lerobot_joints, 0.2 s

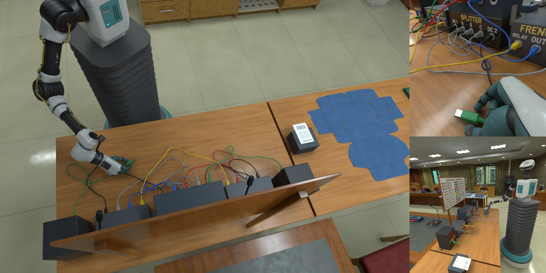R joints -4 34 89 72 -45 2, 433 -323 14, 8 61 -79, 99 -12 0, 14, tips 16 26 125, 15 67 125, 7 43 74, -10 40 66, -21 39 60. Torso joints 433. Base. Camera 944 -455 1231, -25 38 -89, 72 69 8
{"j1.pos": -4.4, "j2.pos": 34.4, "j3.pos": 88.6, "j4.pos": 71.6, "j5.pos": -44.5, "j6.pos": 1.8, "grip.pos": 14, "thumb_x.pos": 16.1, "thumb_y.pos": 26.2, "thumb_z.pos": 124.5, "index_x.pos": 15.1, "index_y.pos": 67.1, "index_z.pos": 125.4, "middle_x.pos": 6.7, "middle_y.pos": 43.1, "middle_z.pos": 73.9, "ring_x.pos": -9.7, "ring_y.pos": 39.9, "ring_z.pos": 66.3, "little_x.pos": -21.1, "little_y.pos": 38.9, "little_z.pos": 59.6, "t1.pos": 433.5, "forward.pos": 0.0, "left.pos": 0.0, "turn_left.pos": 0.0}

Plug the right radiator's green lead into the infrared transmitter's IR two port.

{"j1.pos": -4.4, "j2.pos": 34.4, "j3.pos": 88.5, "j4.pos": 71.5, "j5.pos": -44.6, "j6.pos": 1.7, "grip.pos": 8, "thumb_x.pos": 15.1, "thumb_y.pos": 31.2, "thumb_z.pos": 124.5, "index_x.pos": 15.1, "index_y.pos": 62.2, "index_z.pos": 125.4, "middle_x.pos": 6.6, "middle_y.pos": 43.3, "middle_z.pos": 73.7, "ring_x.pos": -9.7, "ring_y.pos": 40.7, "ring_z.pos": 66.5, "little_x.pos": -20.9, "little_y.pos": 38.9, "little_z.pos": 59.7, "t1.pos": 433.4, "forward.pos": 0.0, "left.pos": 0.0, "turn_left.pos": 0.0}
